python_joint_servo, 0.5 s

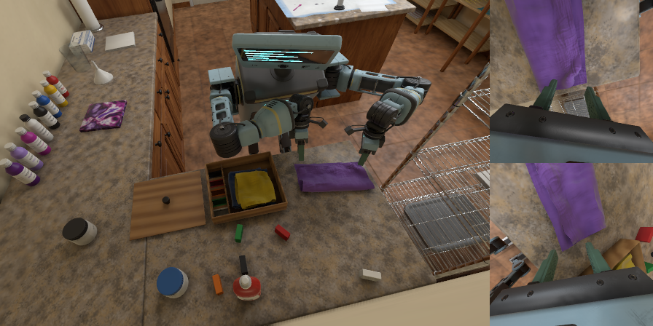R joints 131 9 -83 121 79 -102 36, 398 16 985, 44 -1 -90, 86 -28 42, 54. L joints 128 53 -79 115 96 -100 -59, 472 241 993, 10 -2 -99, -85 52 -10, 54. Torso joints 360. Base. Camera 933 -282 1763, -57 7 -82, 19 98 -5
right.servo_j([2.286, 0.160, -1.450, 2.114, 1.387, -1.782, 0.629])
right.gripper.move(0.054)
left.servo_j([2.225, 0.924, -1.377, 2.013, 1.680, -1.739, -1.021])
left.gripper.move(0.054)
torso.move(0.360)
base.move(0.000, 0.000, 0.000)

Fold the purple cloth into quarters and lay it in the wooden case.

right.servo_j([2.270, 0.127, -1.432, 2.042, 1.379, -1.794, 0.843])
left.servo_j([2.244, 0.820, -1.414, 1.861, 1.695, -1.786, -0.727])
torso.move(0.362)
